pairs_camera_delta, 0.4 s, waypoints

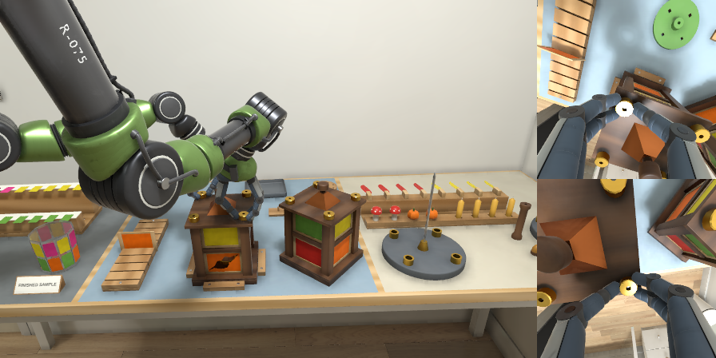R -60 78 868, 9 91 41, 100 -7 -7, 15, tips 0 -16 144, 12 16 146, -12 16 146. L -171 33 976, -1 91 41, 96 -10 25, 15, tips 0 16 145, 12 -16 146, -12 -16 146. Base. Camera 624, -4 -91 -42

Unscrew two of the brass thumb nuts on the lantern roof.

R: position x=-1 y=-3 z=+0 rotation rx=+1.6 ry=+27.7 rz=+13.4 grip=+7 thumb thumb_x=+0 thumb_y=-4 thumb_z=+0 index index_x=+0 index_y=+5 index_z=+0 middle middle_x=+0 middle_y=+4 middle_z=+0 | L: position x=+1 y=-2 z=-2 rotation rx=+1.0 ry=+28.2 rz=+12.5 grip=+7 thumb thumb_x=+0 thumb_y=+4 thumb_z=+0 index index_x=+0 index_y=-4 index_z=+0 middle middle_x=+0 middle_y=-4 middle_z=+0 | base forward=+0 left=+0 turn_left=+0.0
